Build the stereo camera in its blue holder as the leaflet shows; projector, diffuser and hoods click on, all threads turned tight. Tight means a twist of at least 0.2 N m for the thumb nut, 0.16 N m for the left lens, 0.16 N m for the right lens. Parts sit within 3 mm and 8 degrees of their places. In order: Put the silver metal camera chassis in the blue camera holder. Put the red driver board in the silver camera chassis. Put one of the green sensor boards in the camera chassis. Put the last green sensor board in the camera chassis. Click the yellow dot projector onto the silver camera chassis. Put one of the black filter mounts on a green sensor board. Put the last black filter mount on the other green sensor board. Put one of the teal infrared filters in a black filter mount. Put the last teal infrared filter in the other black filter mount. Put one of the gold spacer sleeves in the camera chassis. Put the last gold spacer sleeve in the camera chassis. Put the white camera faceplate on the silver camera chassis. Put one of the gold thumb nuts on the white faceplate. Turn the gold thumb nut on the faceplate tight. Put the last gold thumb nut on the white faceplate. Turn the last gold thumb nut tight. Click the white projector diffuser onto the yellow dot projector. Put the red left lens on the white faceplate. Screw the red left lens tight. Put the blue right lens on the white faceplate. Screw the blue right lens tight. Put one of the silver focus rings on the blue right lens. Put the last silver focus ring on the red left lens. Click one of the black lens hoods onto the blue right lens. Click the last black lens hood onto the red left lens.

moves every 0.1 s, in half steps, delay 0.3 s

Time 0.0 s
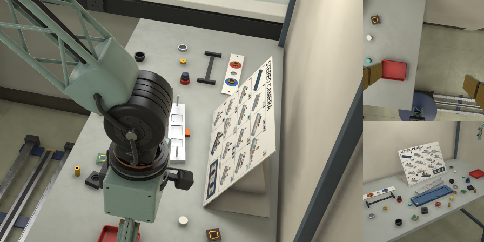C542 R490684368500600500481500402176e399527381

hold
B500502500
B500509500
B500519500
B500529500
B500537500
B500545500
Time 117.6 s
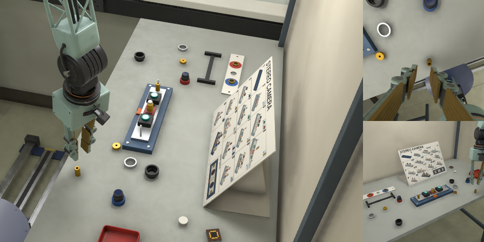C542 R442734474487598515432503427031e426534469

hold
R500500500
hold
R500502500
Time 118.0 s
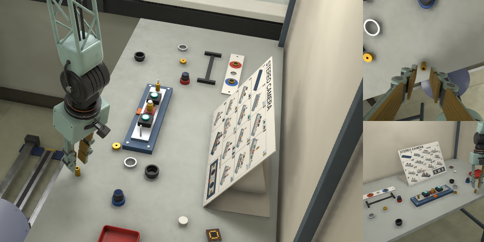C542 R441740472484598514435501424031e433541465

R500510500
R500520500
R500532500
R500536500
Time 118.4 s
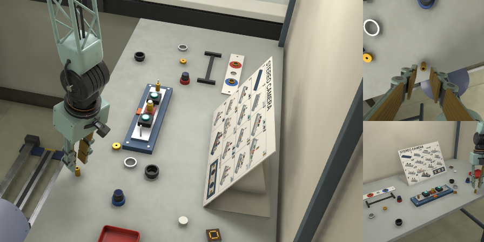C542 R441740472485598513435500424032e433541466

R501532499
R501520499
R500508500
hold
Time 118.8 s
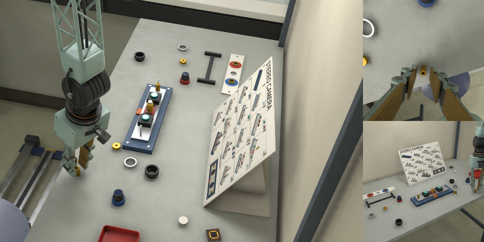C542 R441746472484598514435500424032e438546465

hold
R500500500500500500468
hold
hold
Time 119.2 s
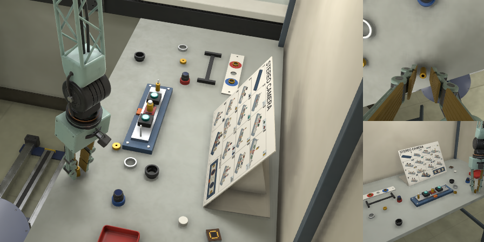C542 R441749472484598514435500424031e440549464

hold
hold
hold
hold
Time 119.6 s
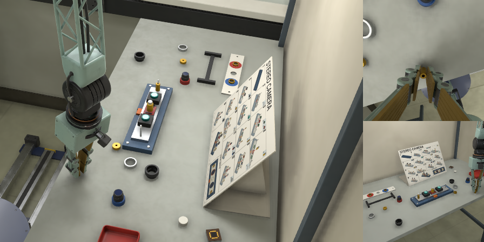C542 R441749472484598514435500424014e441549464

hold
R500488500
R500472500
R503446503
R508426509
R519410518
R533410527
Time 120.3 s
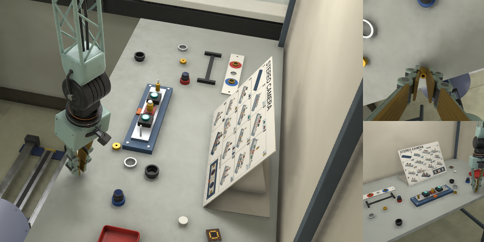C542 R441746472485598513435500424014e438546465

R552424542
R567444555
R578468564
R582486569
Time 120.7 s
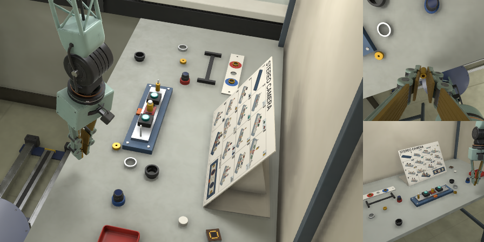C542 R445729476485598513434500424014e425533472

R585498571
R586502573
R585504571
R582510569
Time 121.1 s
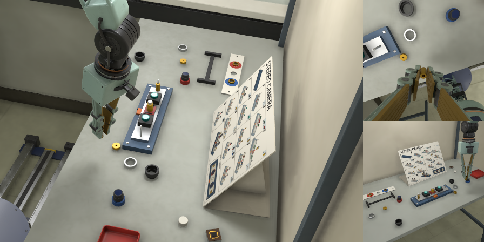C542 R457721486484598512435498424014e424531483

R572518561
R559524549
R537524531
R516522515
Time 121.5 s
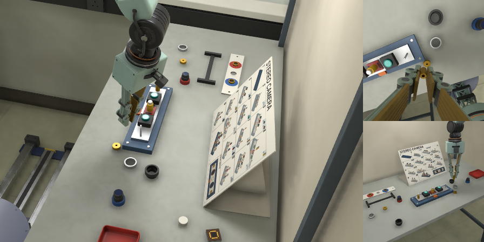C542 R476721502483598512435498424014e431537492

R505514506
hold
hold
hold
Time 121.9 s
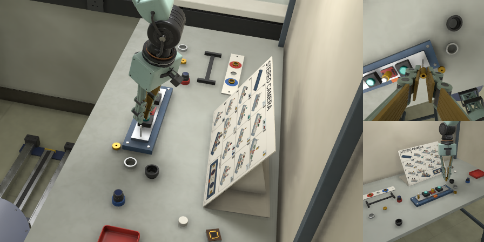C542 R485726509483598513435499424014e437542496

hold
hold
R500502500
R500508500
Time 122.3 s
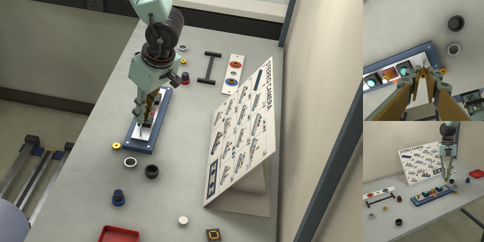C542 R485727509484598514435500424014e437542496

R499512501
R499512501
R500510500
R500512500499500499500
R500512500
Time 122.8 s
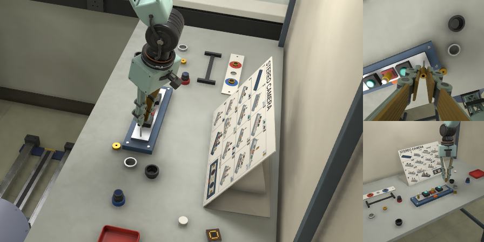C542 R485728510484598514435500424014e438543496

R500512500
R500510500
R500512500
R500512500
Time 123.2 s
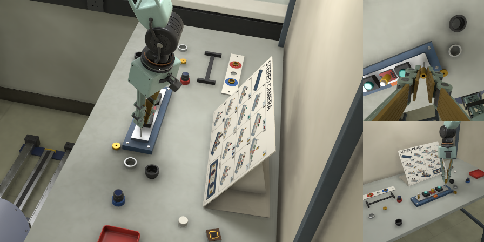C542 R485730510485598513435500424014e440545496

R500512500
R499512499
R499510499
R500512500
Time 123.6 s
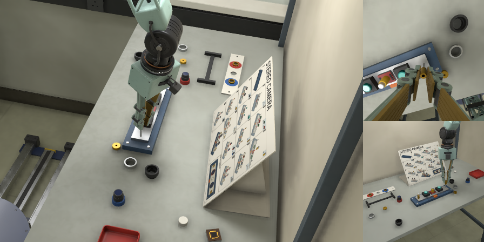C542 R485733510485598513435500424014e441546497

R500512500
R500512500
R500512500
R500510500
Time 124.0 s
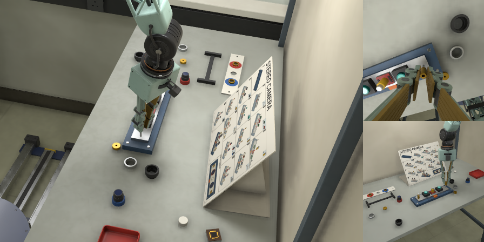C542 R485735509485598513435500424014e443548497

R500512500
R500510500
R500512500
R500512500
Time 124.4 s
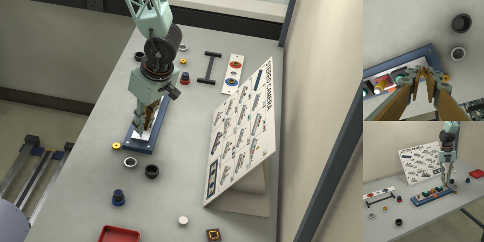C542 R485738510485598513435500424014e445550497

R500512500
R500510500
hold
hold
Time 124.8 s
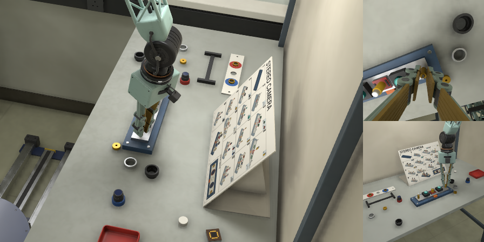C542 R485740510485598513435500424014e446551497

R500502500500500500510
hold
R500500500
hold
hold
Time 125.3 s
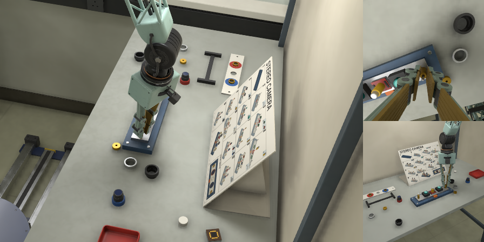C542 R485741510485598513435500424014e447552497

hold
R500486500
R501468501500500500540
R505442509500504500540
R515428519499508499540
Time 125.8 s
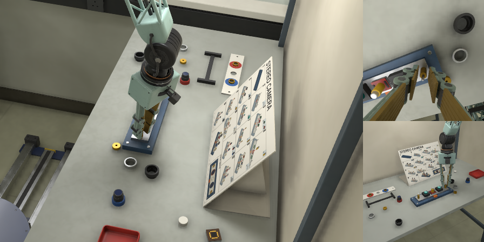C542 R485741510485598513435500424025e447552497

R538438544499516499534
R559462570497522500500
R574488587497524500500
R574496589497524497500
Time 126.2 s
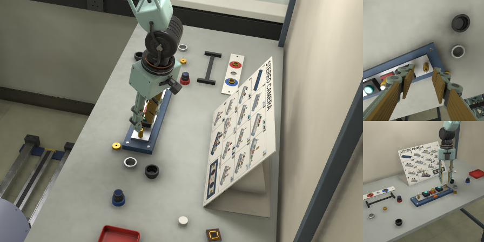C542 R486731511486598513433500426052e440545498

R573498588497524494500
R574502589497524494500
R573502591499524496500
R574502589499524496500
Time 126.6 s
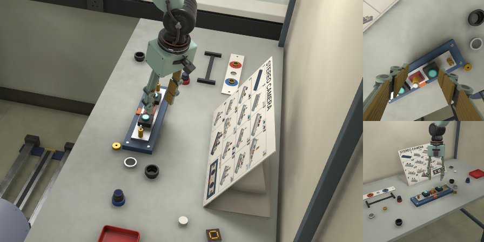C542 R499726527489599512421499438071e441546508

R574502589499524493500
R574502589499524493500
R573504588497524494500
R574502589499524496500
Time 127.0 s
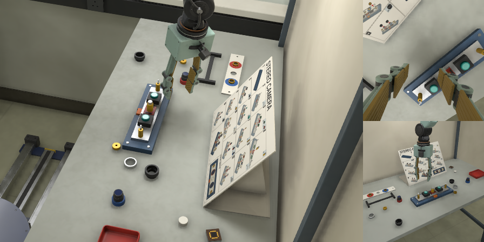C542 R514725545492599510412498453071e445553519

R573504591499524496500
R576502588497524494500
R574504589497524494500
R574504589497524494500
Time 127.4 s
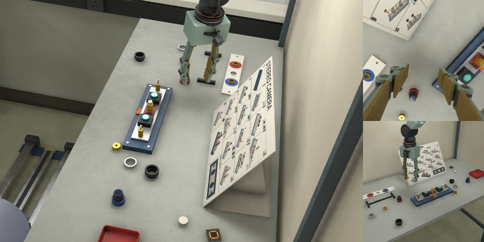C542 R527725561494599508406498467071e450563531

R574504589497526494500
R574504589497524494500
R574508589497524494500
R571516586497524494500
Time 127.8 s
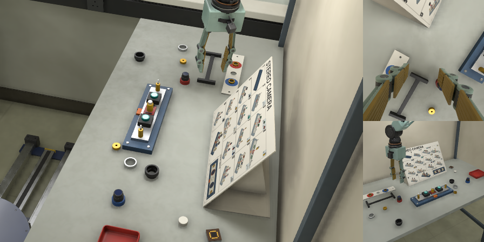C542 R544725582496600505401497486071e455576542

R565534579499524496500
R558550569499522496500
R545566551499520496500
R530574535500518494500
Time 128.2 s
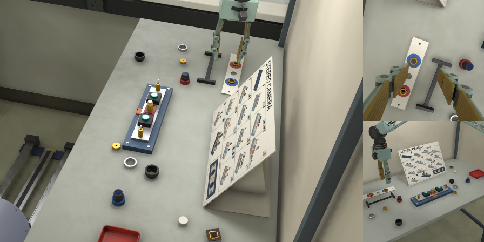C542 R559726600498600502400498503071e461596554

R516566518500512494500
R508546506502506496500
R504524502502504496500
hold
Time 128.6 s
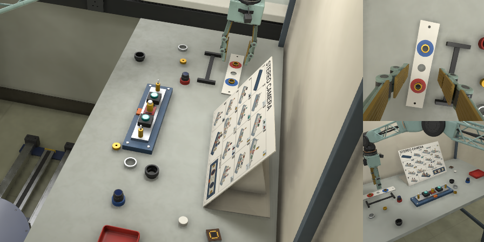C542 R568738611498600500402498518071e467621562

hold
hold
R499510501
R497522500
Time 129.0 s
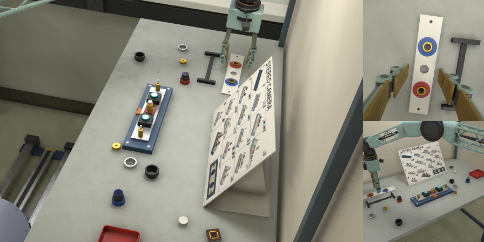C542 R569744612499600500402500522071e468625562

R497532500
R497534500
R497528500
R500520500
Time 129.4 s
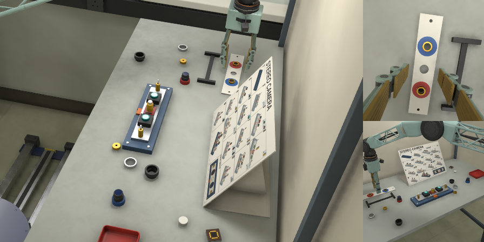C542 R569745612500600500402500522071e468625562

hold
hold
hold
R500500500500500500460
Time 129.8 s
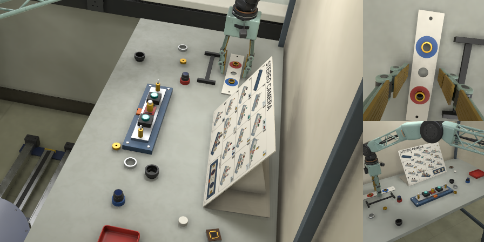C542 R568752612500600500402500522071e468628563

R500502500500500500460
R500502500500500500460
R500500500500500500460
R500500500500498500460
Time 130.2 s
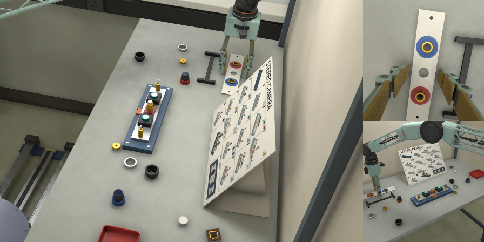C542 R568752612500600500402500522071e468628563

R500500500500500500490
R500500500500500500490
R500500500500500500490
hold
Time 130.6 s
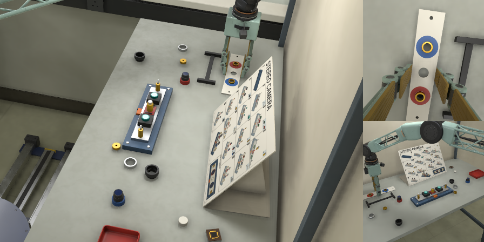C542 R568752612500600500402500522055e468628563

hold
hold
hold
hold
hold
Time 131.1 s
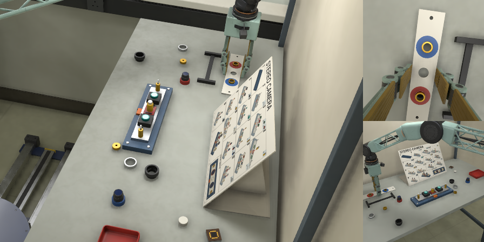C542 R568752612500600500402500522055e468628563

hold
R499488499
R499472499
R497442497
R492420494
R478404482
R467404470
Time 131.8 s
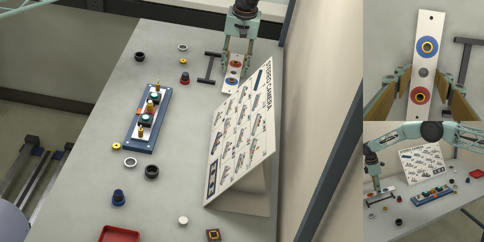C542 R568750612500600500402500522055e468626562

R450418454500498503500
R439438442
R426464432
R419482427
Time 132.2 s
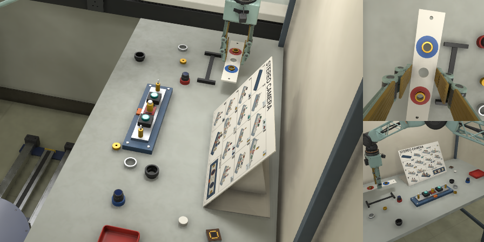C542 R564732608502600501402501522055e463607560

R415494426
R415496426
R417498424
R417498424497498506500
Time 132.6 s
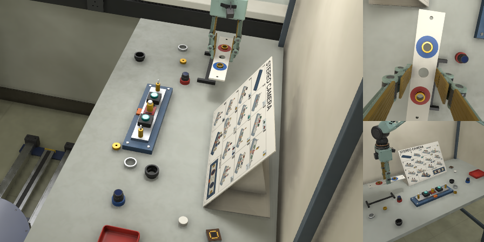C542 R552724597502600501402502521055e455581551

R418500426
R418498426
R418500423
R417500424
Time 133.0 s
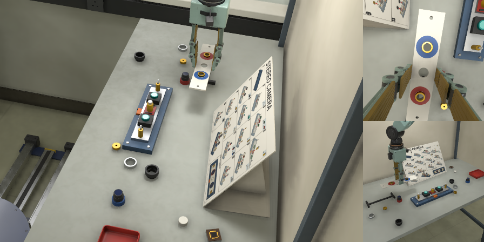C542 R533724579502600502402502520055e446564543

R417500424
R418500426496498504500
R417502424
R419506427
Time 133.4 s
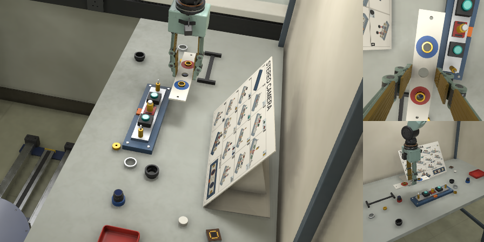C542 R516723564502600502402502520055e439552535

R429514435
R441524448
R465526467
R482524484
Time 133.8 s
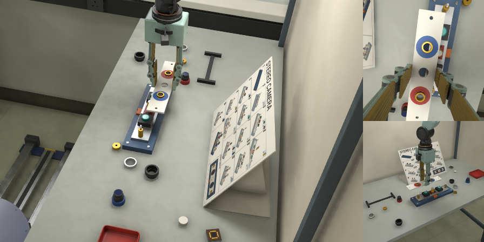C542 R501724550502600501402502519055e432543527

R495514494
R499506499
hold
hold
